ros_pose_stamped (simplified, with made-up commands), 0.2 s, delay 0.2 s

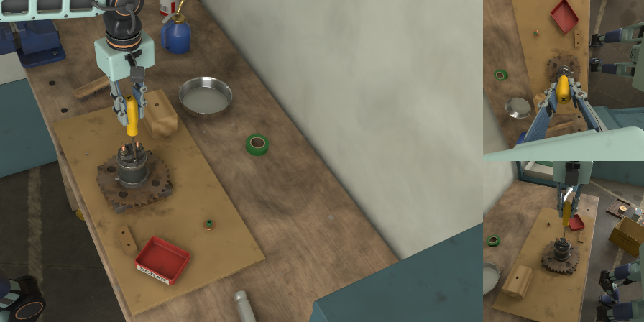R 467 36 283, 0 0 -100, -98 -20 0, 26. Camera 225 -786 1125, 35 55 -76, 89 -46 8
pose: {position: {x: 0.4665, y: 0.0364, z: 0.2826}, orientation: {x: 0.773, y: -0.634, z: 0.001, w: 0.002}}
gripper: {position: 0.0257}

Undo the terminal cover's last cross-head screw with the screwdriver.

pose: {position: {x: 0.4652, y: 0.0366, z: 0.2806}, orientation: {x: 0.967, y: -0.255, z: -0.003, w: 0.004}}
gripper: {position: 0.0000}
